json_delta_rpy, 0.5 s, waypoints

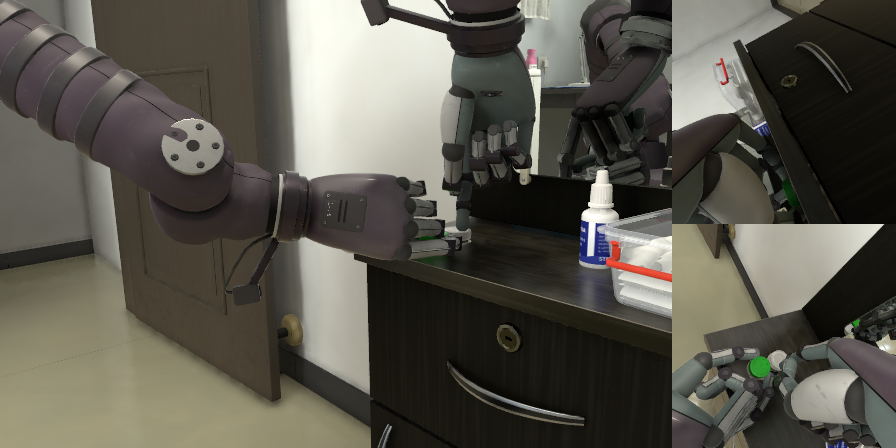R 632 -468 672, -29 -5 -95, 93 20 -30, 0, tips 35 88 105, 29 115 141, 5 32 67, -9 30 61, -22 31 56. L 669 -416 636, 96 -18 -21, 19 98 2, 11, tips 15 -24 139, 16 -62 141, 7 -38 65, -9 -37 57, -23 -36 52. Camera 92 -680 789, 81 54 -21, 55 -84 -4

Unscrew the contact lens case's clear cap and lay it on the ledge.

{"right": {"position": {"x": -2.0, "y": -1.5, "z": 5.1}, "rotation": {"roll": -1.4, "pitch": 4.5, "yaw": -0.3}, "thumb": {"thumb_x": 0.6, "thumb_y": 0.8, "thumb_z": 0.2}, "index": {"index_x": -2.6, "index_y": -9.4, "index_z": 3.0}, "middle": {"middle_x": 0.0, "middle_y": 0.0, "middle_z": -0.2}, "ring": {"ring_x": 0.1, "ring_y": -0.7, "ring_z": 0.3}, "little": {"little_x": 0.0, "little_y": 0.0, "little_z": -0.1}}, "left": {"position": {"x": -0.6, "y": -1.9, "z": -1.7}, "rotation": {"roll": 0.3, "pitch": 0.1, "yaw": 0.1}, "grip": 0.00, "thumb": {"thumb_x": -0.7, "thumb_y": -14.3, "thumb_z": -4.0}, "index": {"index_x": 1.0, "index_y": 18.5, "index_z": -6.0}, "middle": {"middle_x": 0.0, "middle_y": 0.0, "middle_z": -0.1}, "ring": {"ring_x": 0.0, "ring_y": 0.0, "ring_z": -0.1}, "little": {"little_x": 0.0, "little_y": 0.0, "little_z": -0.1}}}
